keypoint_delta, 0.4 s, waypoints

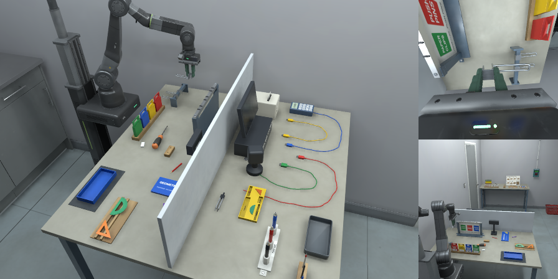R -141 919 1676, -1 100 0, -94 -1 34, 22. Base. Camera 1162, -3 64 77, 100 4 0

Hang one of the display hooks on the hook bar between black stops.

R557487424480500507521500492 B500500500
